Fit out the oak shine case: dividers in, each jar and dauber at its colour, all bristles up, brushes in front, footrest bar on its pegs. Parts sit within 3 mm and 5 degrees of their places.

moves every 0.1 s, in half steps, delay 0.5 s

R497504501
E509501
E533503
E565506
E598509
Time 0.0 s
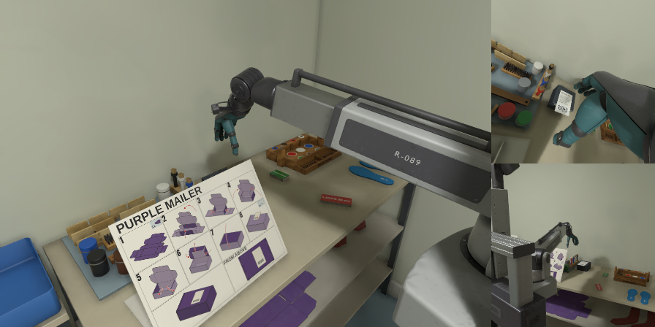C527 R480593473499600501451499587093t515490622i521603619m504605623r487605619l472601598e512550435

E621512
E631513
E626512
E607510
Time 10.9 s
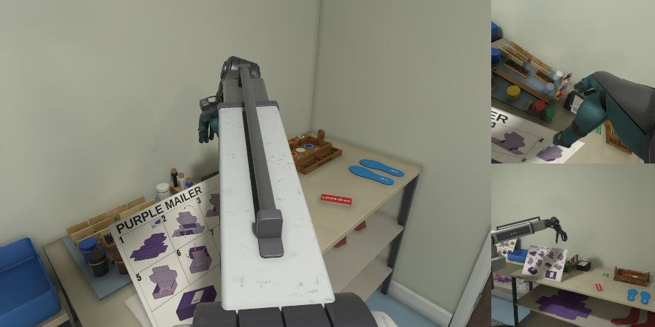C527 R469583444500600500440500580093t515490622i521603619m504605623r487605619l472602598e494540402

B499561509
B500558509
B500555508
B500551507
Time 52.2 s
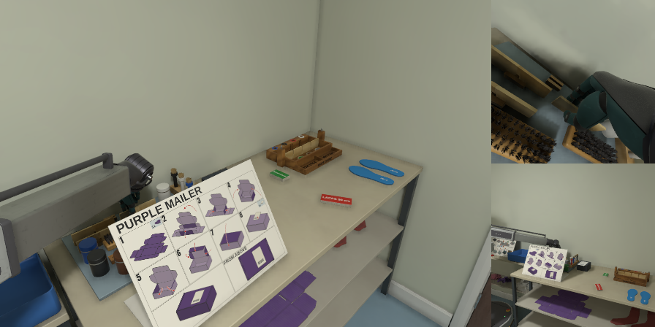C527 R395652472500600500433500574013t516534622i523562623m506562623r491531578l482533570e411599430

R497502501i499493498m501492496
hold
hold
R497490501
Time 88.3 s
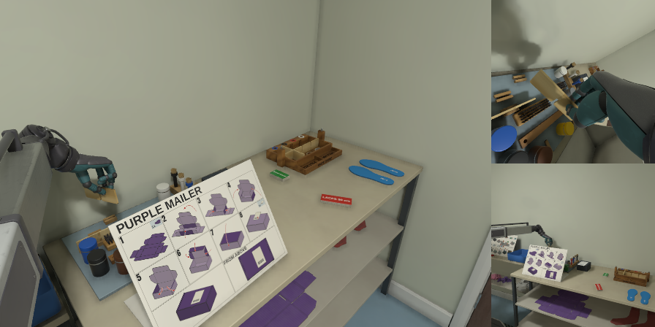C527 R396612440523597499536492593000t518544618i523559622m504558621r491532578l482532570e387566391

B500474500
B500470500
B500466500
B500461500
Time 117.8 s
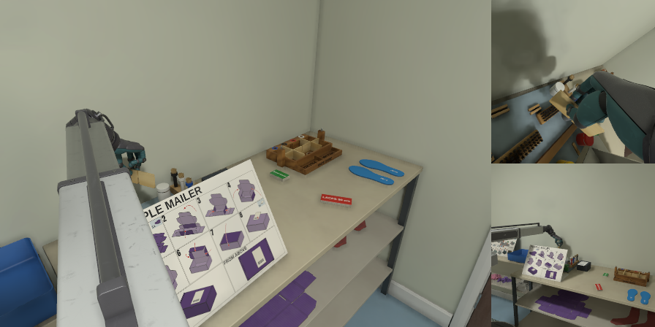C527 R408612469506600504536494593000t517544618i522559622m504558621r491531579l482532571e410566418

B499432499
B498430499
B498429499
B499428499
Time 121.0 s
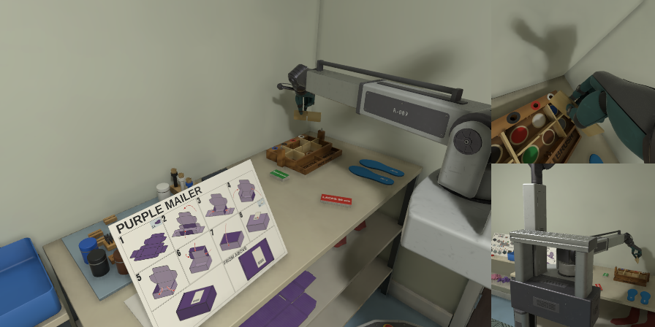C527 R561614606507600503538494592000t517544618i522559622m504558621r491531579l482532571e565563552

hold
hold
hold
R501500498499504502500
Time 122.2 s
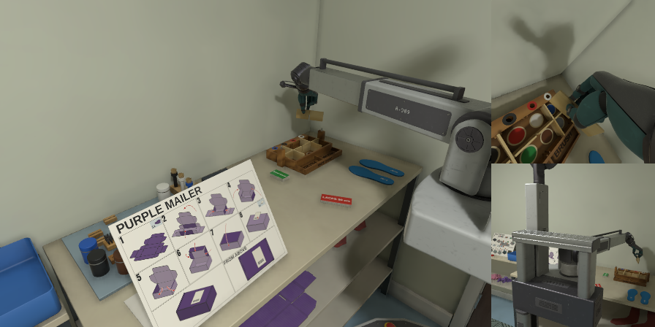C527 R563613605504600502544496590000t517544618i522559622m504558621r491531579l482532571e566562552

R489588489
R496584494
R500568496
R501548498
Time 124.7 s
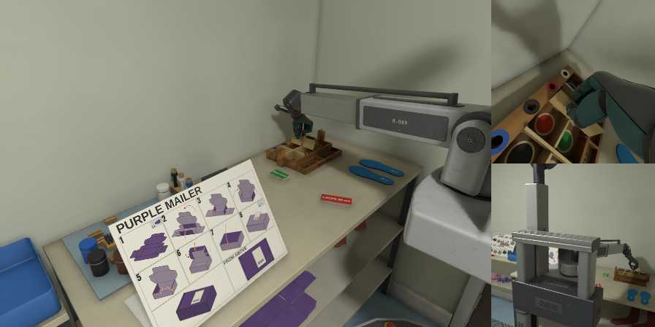C527 R558644600495600497563506577000t517544618i522559622m504558621r491531579l482532571e559587554

R507504503503500499500
R503506499511500489500
R495506491516500481500
R490508487521500476500
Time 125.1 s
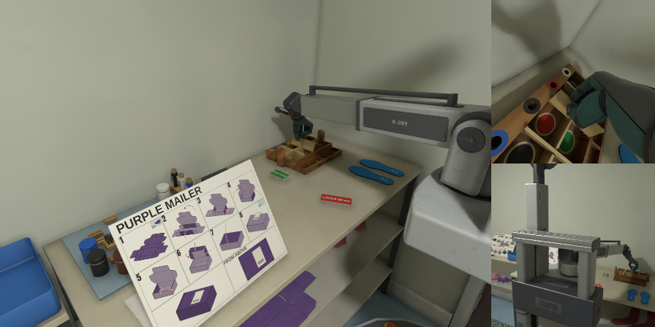C527 R558645600495600497563506577000t518544618i522560622m504558621r491531579l482532571e560589554

R489510489522500477500
R491514490515500484500
R496518494507500494500
R499520497
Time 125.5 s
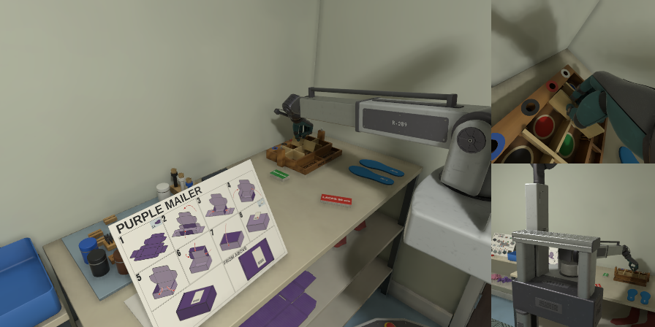C527 R558646601500600502563499577000t518544617i522560622m504558621r491531579l482532571e559590553

R501520498
R501520498
R503516499
R503510499
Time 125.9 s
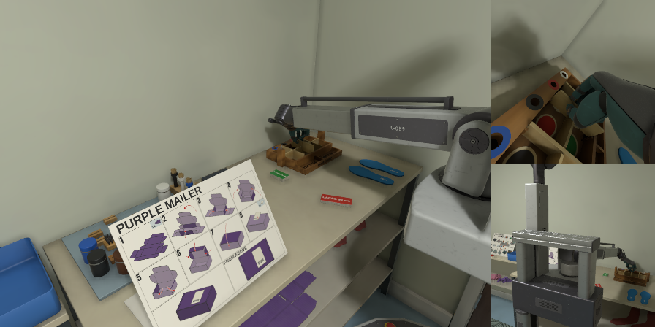C527 R557649599513598514562481576000t518545617i522560622m504558621r491531579l482532571e551598546

R503506499
R501504498
hold
hold
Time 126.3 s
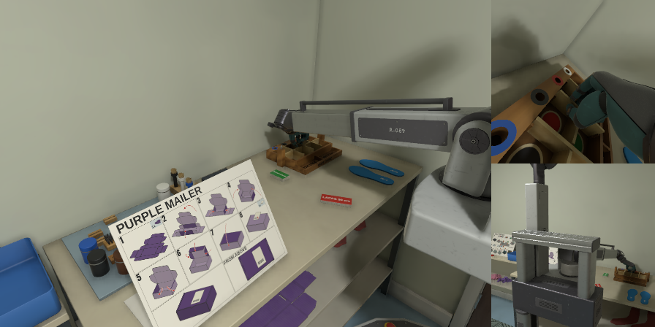C527 R556653599514598515562480576000t518545617i522560622m504558621r491531579l482532571e550602545

hold
Rt498492500i500503500m500504500
Ri499503500m501504500
Rt498491500i499503500
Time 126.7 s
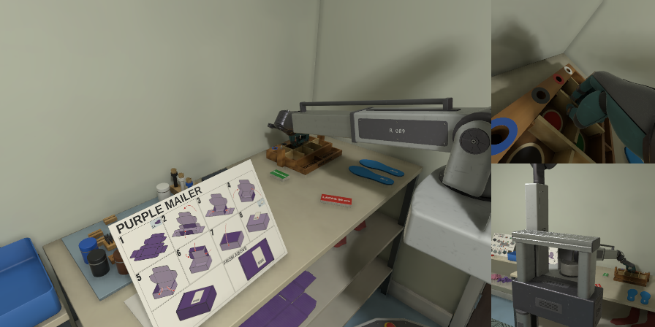C527 R556654599514598515562480576000t518545617i522560622m504558621r491531579l482532571e550603545

Rt498491501i499503500m500503499
Rt498493502i500505500m499504500
Rt499497503i500505501m499506502
Rt499499502i500501500
Rt499498502i500499500
Rt499497502
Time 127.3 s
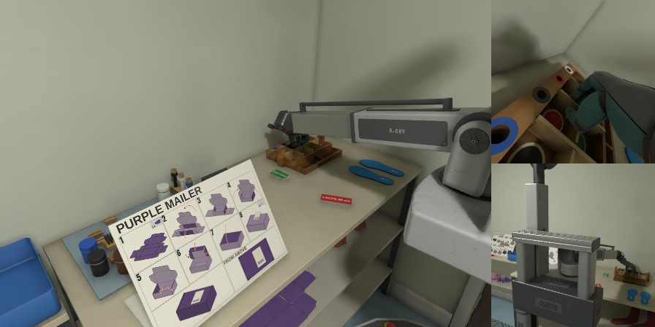C527 R556654599514598515562480576011t516536617i521563622m505561621r491531579l482532571e550603545

Ri500499500
hold
hold
R503490499
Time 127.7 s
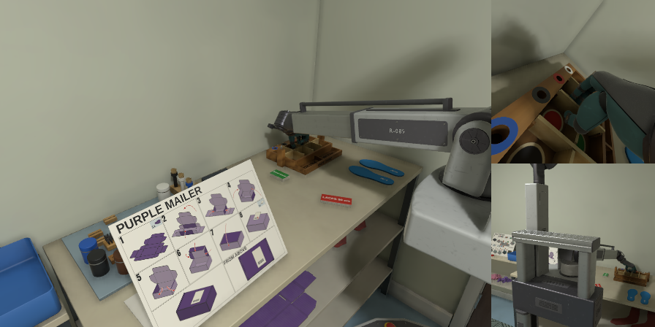C527 R556654599513598514562480576021t514531620i521567622m504567622r491531579l482532571e550603545

R503476499
R501460498
R499448497
R489436489
R477428478
R462436461497502503500
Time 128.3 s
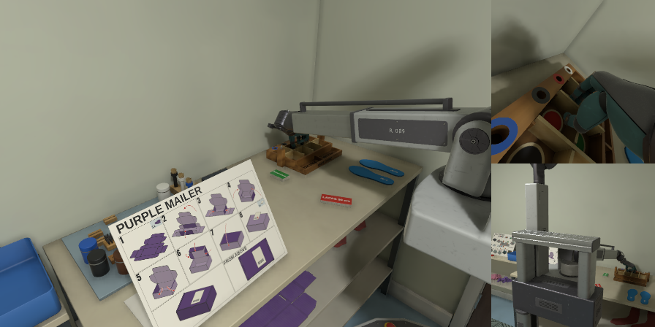C527 R556652599513598514562480576023t513528622i521565622m504568623r491531579l482532571e551601545

R446450448494502504500
R437460442494500504500
R436464440496500505500
R436464440496502505500
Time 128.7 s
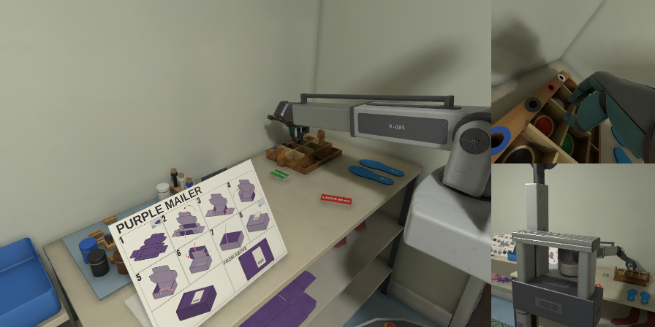C527 R555642598513598515562480576023t513528622i521565622m504568623r491531579l482532571e550592544

R436466440494502504500
R436466440493500506500
R436464440495500507500
R438466440496500505500
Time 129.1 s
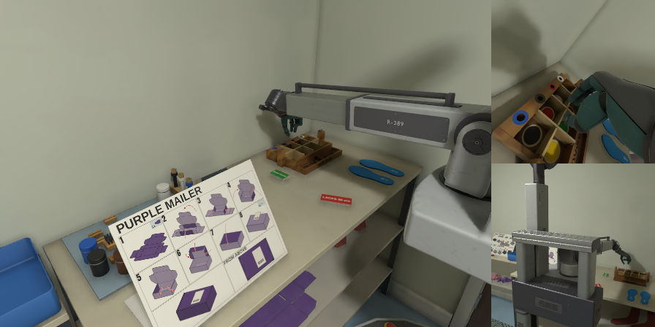C527 R544630587511599511563484576023t513528622i521565622m504568623r491531579l482532571e541581536

R443470445494500504500
R452486453
R461502463497500503500
R479516478
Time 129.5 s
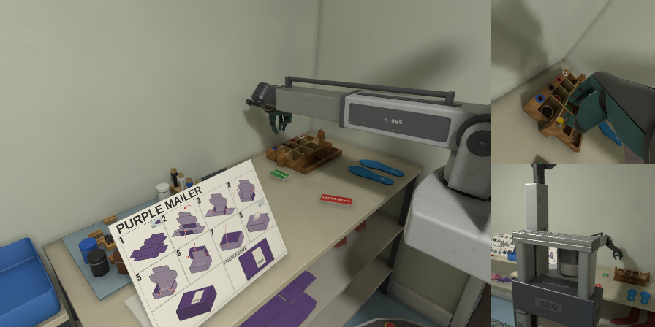C527 R529622574508599508564489576023t513528622i521565622m504568623r491531579l482532571e530572525

R493520491
R501514498499500502500
hold
hold
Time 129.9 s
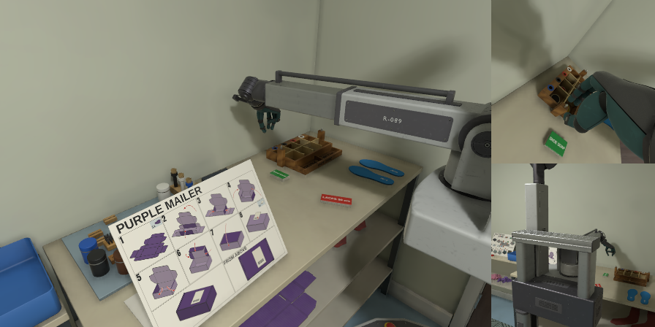C527 R515616560505600505564493576023t513528622i521565622m504568623r491531579l482532571e518566515

hold
hold
hold
hold
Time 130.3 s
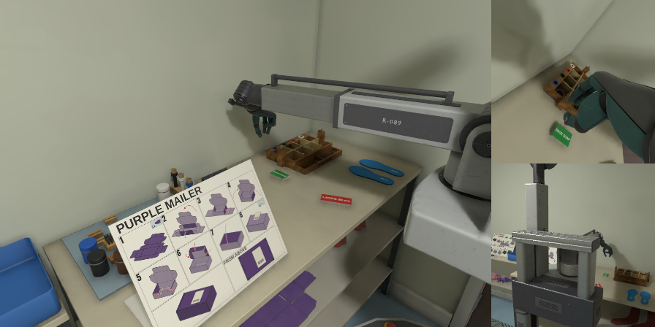C527 R512619558504600504564495576023t513528622i521565622m504568623r491531579l482532571e517568514

hold
B500501500
B500505500
B500511500
B499518500
B499523501
B499528502
B499534501
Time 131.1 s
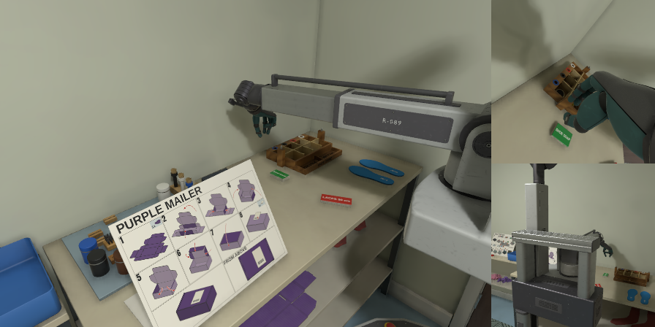C527 R512619558503600504564495576023t513528622i521565622m504568623r491531579l482532571e517568514

B499540500
B499545500
B499549500
B498553501
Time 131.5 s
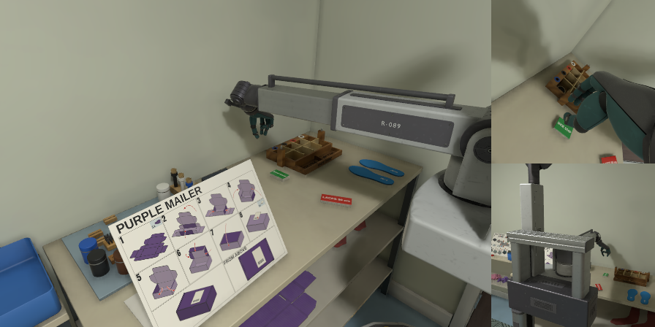C527 R507618550503600504564495576023t513528622i521565622m504568623r491531579l482532571e507569507

B498557502
B497562502
B498564500
B499565500
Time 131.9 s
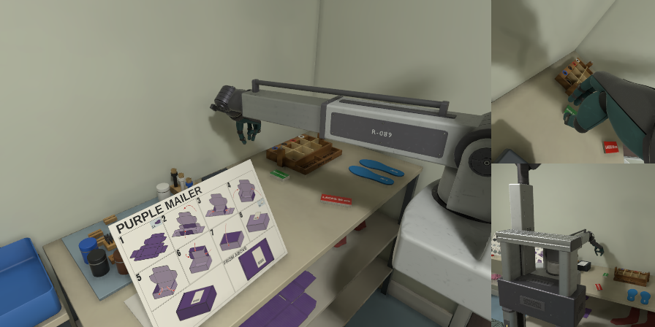C527 R494619541503600504564495576023t513528622i521565622m504568623r491531579l482532571e496570499

B499565501
B498565501
B497565501
B498566501
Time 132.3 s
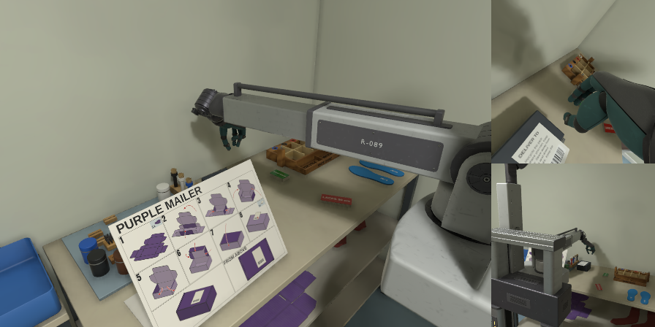C527 R477618523503600504564495577023t513528622i521565622m504568623r491531579l482532571e475571480

B499568498
B499567499
B497563501
B497560502
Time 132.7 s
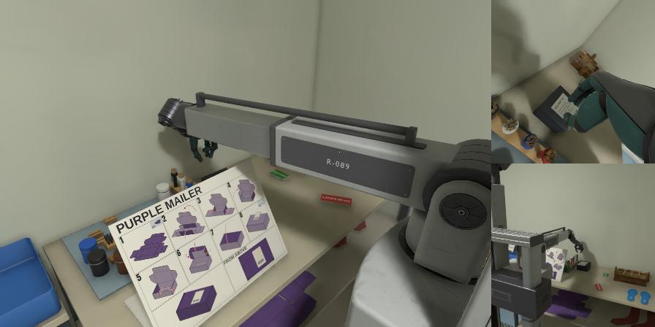C527 R452619500503600504564495577023t513528622i521565622m504568623r491531579l482532571e448571454

B498557502
B499553501
B499550501
B498546501
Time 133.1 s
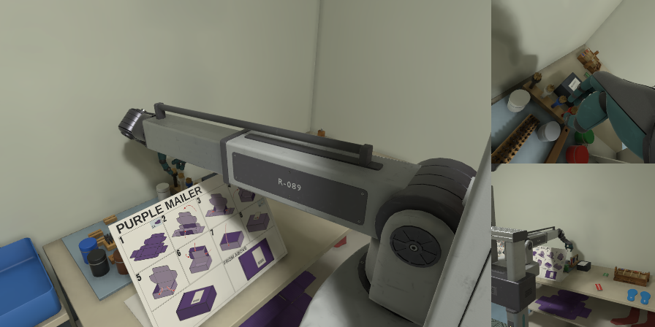C527 R433619482503600504564495577023t513528622i521565622m504568623r491531579l482532571e434570437

B498545502
B499538501
B500531500
B499525500
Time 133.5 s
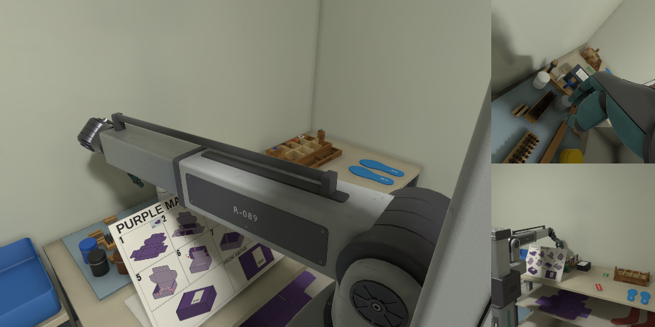C527 R414619463503600504563495577023t513528622i521565622m504568623r491531579l482532571e416570418

B499519500
B500514500
B500508500
hold
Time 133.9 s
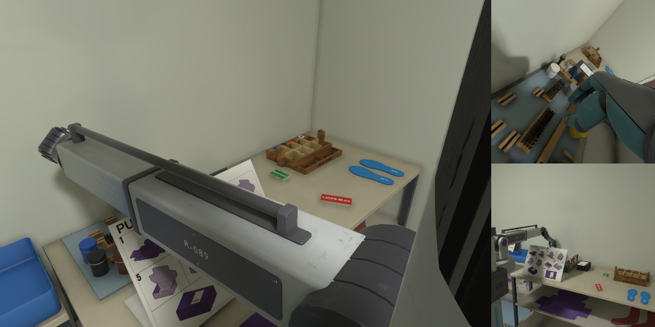C527 R398619448503600504563495577023t513528622i521565622m504568623r491531579l482532571e400571405

hold
hold
hold
R494508493t502498500i502502501m502501500r500500499
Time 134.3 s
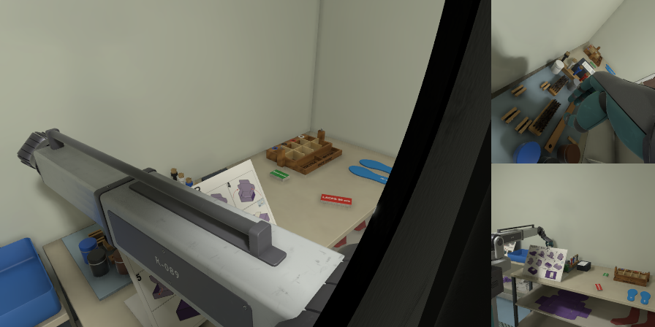C527 R393619442503600504563495577023t513528622i521565622m504568623r491531579l482532571e396571401

R488516486t502495500i503507501m502504500
R482528477497500501500t501492500i503510500m502508500
R474536469t500490500i501511500m501510500
R466546462497502503500t500489500i500511500m500511500
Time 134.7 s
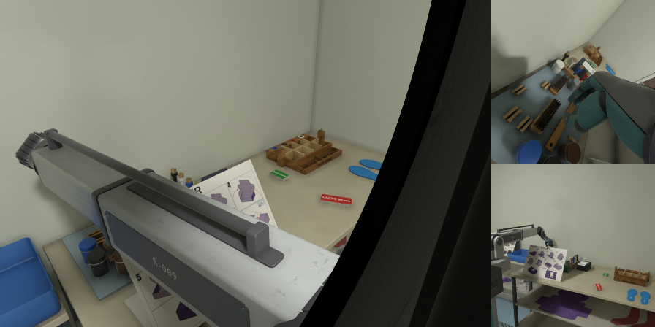C527 R393619442503600504563495577023t513528622i521565622m504568623r491531579l482532571e396571400

R464554457t500491500i500508500m500508500
R470554463497502503500
R479550474496502505500
R487540484
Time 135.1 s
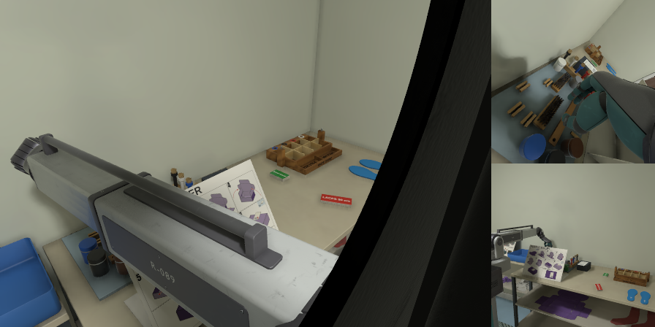C527 R390622439503600503563496577033t515524622i523572623m506572623r491531578l482532571e394574398

R494530493
R498516499
hold
hold
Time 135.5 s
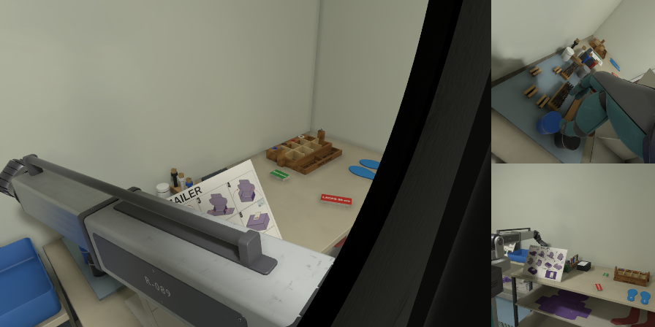C527 R382634429501600501565499576056t515512622i524583623m506583623r491531578l482532571e387584390

hold
hold
R499502502
R498504504
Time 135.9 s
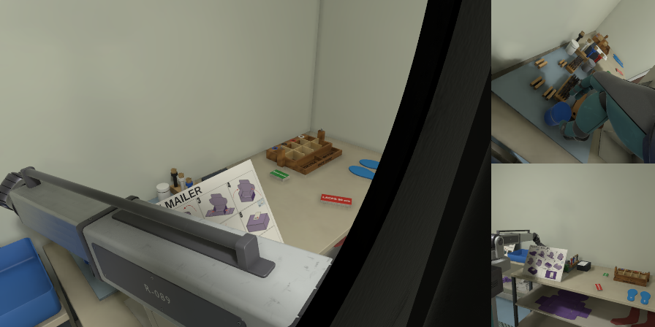C527 R381639427500600500565500576056t515512622i524583623m506583623r491531578l482532571e386587390

hold
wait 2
R501510498
R501520498
R501530498
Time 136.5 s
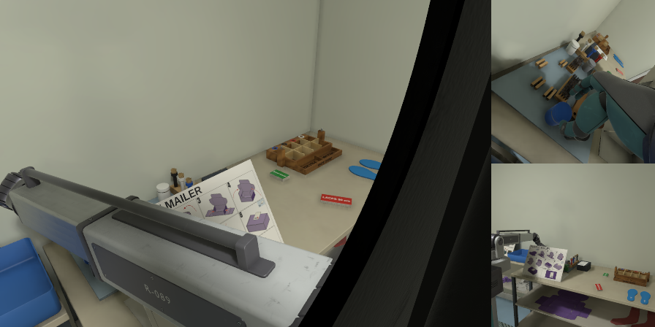C527 R381639427500600500565500576056t515512622i524583623m506583623r491531578l482532571e386587390

R501536498498500499500
R500532500
R499524502
hold
R502506501
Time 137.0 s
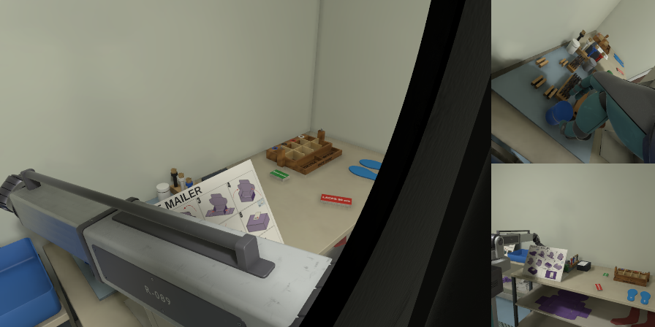C527 R381641427500600500565500576056t515512622i524583623m506583623r491531578l482532571e386590389

hold
hold
Rt500502500i500497500m500498500
Rt500505500i500494500m500495500
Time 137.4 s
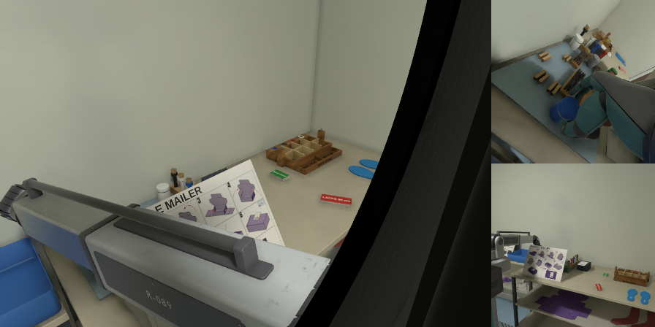C527 R380647427500600500565500576056t515512622i524583623m506583623r491531578l482532571e385594390

Rt500509500i500491500m500492500
Rt500510500i500493500m500490500
Rt500508500i500495500m500495500
Rt500496500i500499500m500500499
Rt501501499i499497500m500498499r500499498l501500499
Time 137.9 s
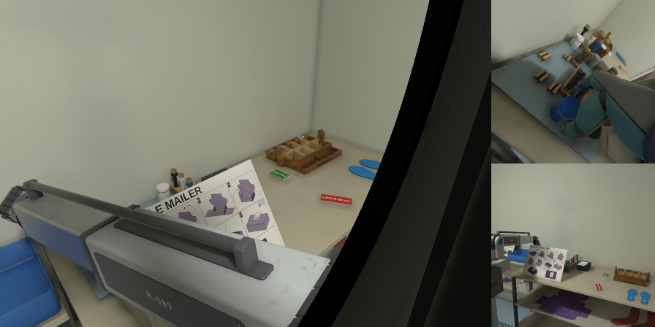C527 R381647427500600500565500576055t515512622i524583623m506583623r491531578l482532571e385595389

Rt501508497i499494499m500494498r500499496l501499496
R501500503t501513497i499493499m500493499l502499496
R501490503r500499496l502499496
R503478503t501515497i500492499m500492498r500499496l502500496
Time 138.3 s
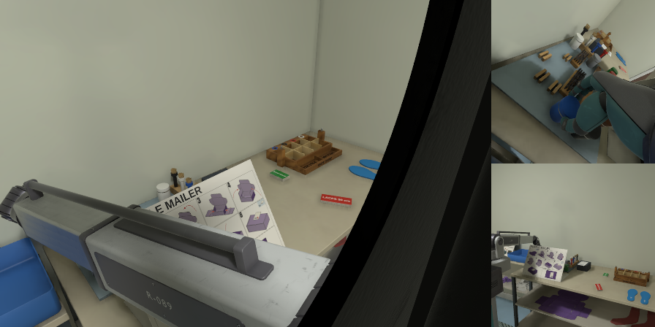C527 R381647427500600500565500576042t515518623i524576623m506576623r491531578l482532571e385594389

R508462508r500499496l501499496
R516448518i499491499m500491498r500499496l501499496
R532444533i499492499r500499496l501499496
R544444549r500499496
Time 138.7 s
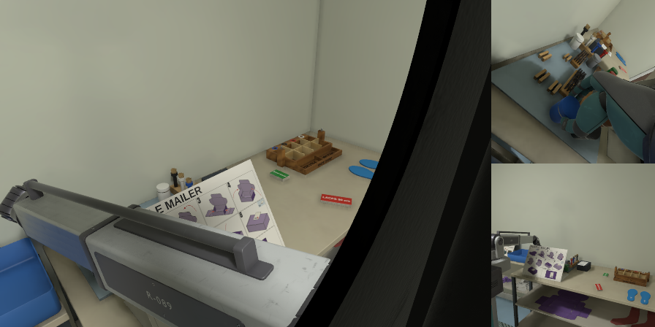C527 R381647427500600500565500576040t515518622i523574623m506574622r492531575l483531567e386594390

R557448561m500492498r500499496
R562452565r500499496l500501499
R562454565
R562454565
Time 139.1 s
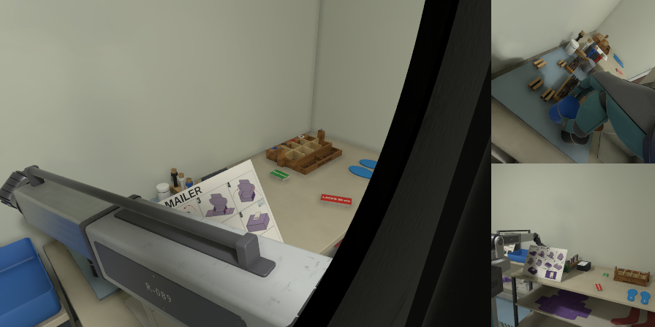C527 R383637429500600500565500576040t515518622i524573623m506573622r492529571l484530561e387587391

R563456566500498500500r500500497l500501499
R563456566
R562454565
R562454563
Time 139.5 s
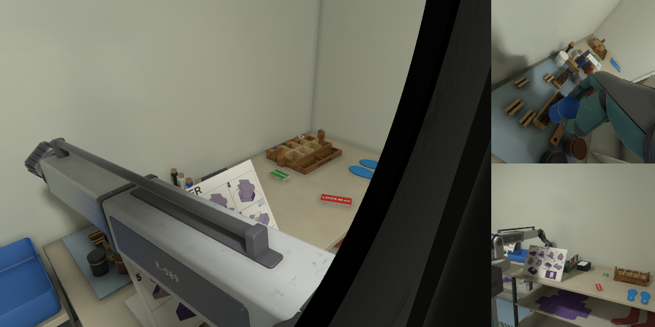C527 R396626443500600499565501576040t515518622i524573623m507573623r492528567l484530558e398577401

R560456562
R557460561
R549474553
R542494544
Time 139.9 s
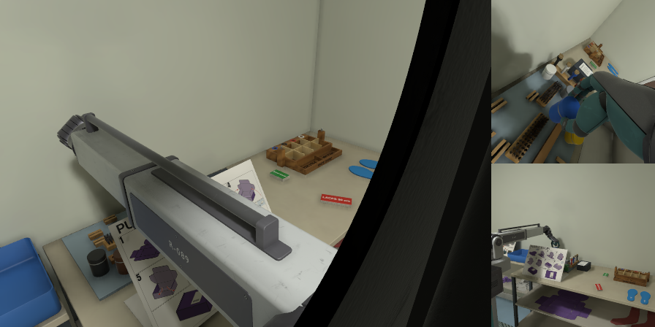C527 R409615457500600499564501577040t515518622i524573623m507573623r492528565l483531557e410567414

R526510526
R511520511
R503516503
hold
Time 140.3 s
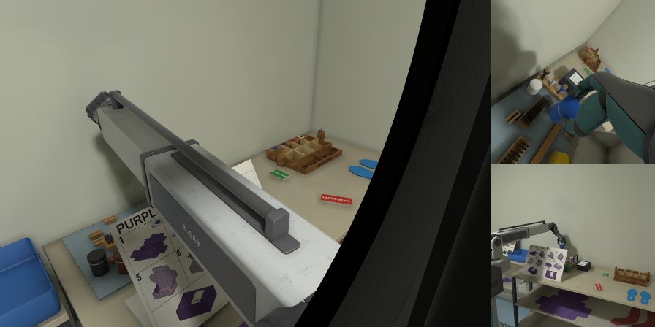C527 R423605471500600499564501577040t515518622i524573623m507573623r492528565l483531556e421558426

hold
hold
hold
hold
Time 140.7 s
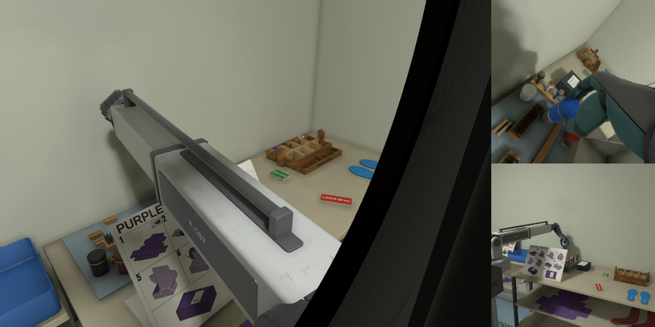C527 R427607476500600499564500577040t515518622i524573623m507573623r492528565l483531556e426560432

R498504499
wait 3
B500499500
B500494500
B501488500
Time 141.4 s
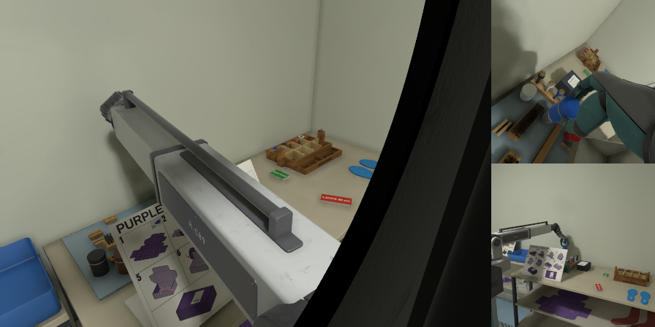C527 R427608475500600500564500577040t515518622i524573623m507573623r492528565l483531556e426560431

R503502503 B501481500
B501475500
B502470500
B502464499
B502458499
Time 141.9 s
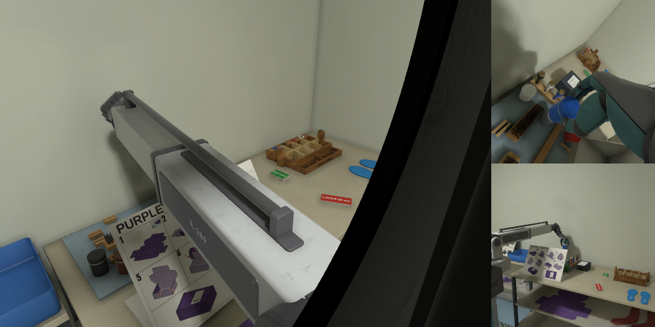C527 R428607476500600500564500577040t515518622i524573623m507573623r492528565l483531556e427560432

B503453500
B503449500
B504444500
B504440499
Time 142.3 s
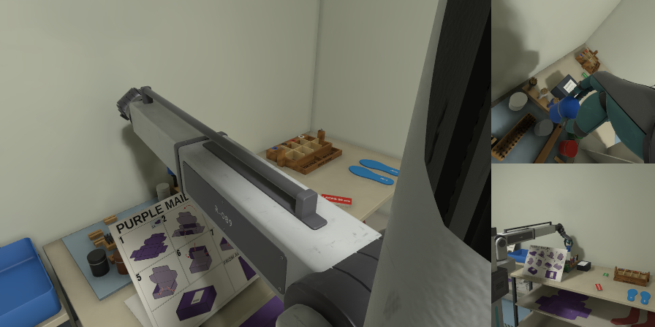C527 R436607485500600500564500577040t515518622i524573623m507573623r492528565l483531556e434560440

B503438499
B503435499
B504432500
B504430500
